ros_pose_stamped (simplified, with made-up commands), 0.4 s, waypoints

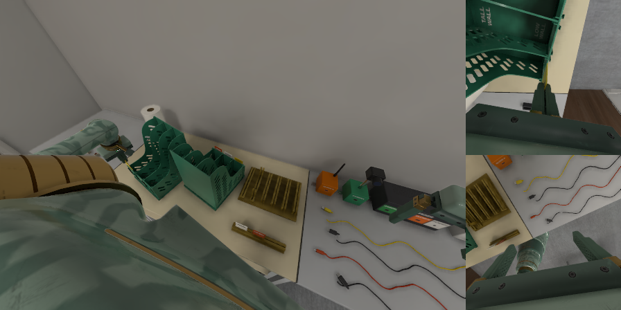R 407 -234 386, 0 0 -100, 0 -100 0, 110. L 167 733 185, 0 26 -97, -100 2 1, 1. Base. Head 36 48. Camera 87 47 740, 54 39 -74, 59 -81 0
right_pose: {position: {x: 0.4069, y: -0.2337, z: 0.3861}, orientation: {x: 1.000, y: 0.000, z: 0.000, w: 0.000}}
right_gripper: {position: 0.1100}
left_pose: {position: {x: 0.1673, y: 0.7332, z: 0.1854}, orientation: {x: -0.694, y: 0.708, z: 0.093, w: 0.090}}
left_gripper: {position: 0.0006}
base: {forward: 0.0000, left: 0.0000, turn_left: 0.000}
head: {pan: 0.628, tilt: 0.838}

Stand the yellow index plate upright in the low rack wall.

right_pose: {position: {x: 0.4070, y: -0.2344, z: 0.3861}, orientation: {x: 1.000, y: 0.000, z: 0.000, w: 0.000}}
left_pose: {position: {x: 0.1662, y: 0.7340, z: 0.1812}, orientation: {x: -0.694, y: 0.708, z: 0.095, w: 0.092}}
left_gripper: {position: 0.0003}
base: {forward: 0.0000, left: -0.0003, turn_left: 0.000}
head: {pan: 0.623, tilt: 0.839}
